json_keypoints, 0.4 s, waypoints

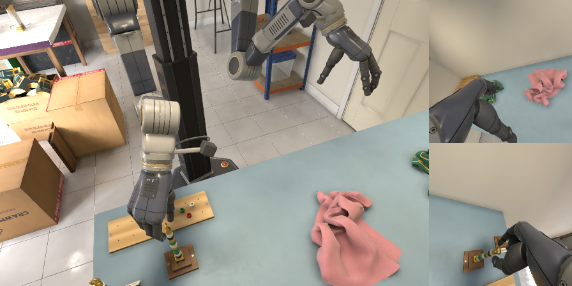R 563 -342 992, 0 0 -100, 69 -73 0, 14, tips 15 26 124, 15 68 125, 7 43 74, -10 40 66, -21 39 59. L 536 200 1121, 8 -4 -100, -94 -34 -6, 96, tips 15 12 123, 21 -106 124, 4 -106 125, -13 -107 122, -28 -104 102. Base. Camera 863 -360 1485, -64 33 -69, 52 85 -8
{"right": {"points": [562.9, -341.9, 1111.8, 550.9, -329.6, 991.8, 574.5, -354.6, 991.8], "thumb": [14.8, 26.1, 124.1], "index": [15.3, 67.7, 125.2], "middle": [6.7, 43.3, 74.1], "ring": [-9.9, 39.9, 65.7], "little": [-21.2, 39.4, 59.4]}, "left": {"points": [526.1, 204.9, 1240.9, 481.5, 180.5, 1117.7, 590.4, 219.7, 1125.1], "thumb": [15.0, 12.0, 123.1], "index": [21.1, -105.6, 124.2], "middle": [4.0, -106.2, 125.3], "ring": [-12.6, -106.9, 121.5], "little": [-28.2, -104.4, 102.2]}, "base": [0.0, 0.0, 0.000]}

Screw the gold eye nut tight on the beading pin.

{"right": {"points": [562.4, -342.8, 1111.2, 546.8, -343.0, 991.2, 577.9, -342.1, 991.2], "thumb": [14.8, 30.1, 124.1], "index": [15.3, 63.8, 125.2], "middle": [6.6, 43.4, 74.3], "ring": [-10.0, 40.0, 65.4], "little": [-21.7, 39.4, 58.8]}, "left": {"points": [526.2, 204.9, 1240.7, 481.8, 180.6, 1117.4, 590.7, 219.8, 1125.1]}, "base": [0.0, 0.1, 0.000]}
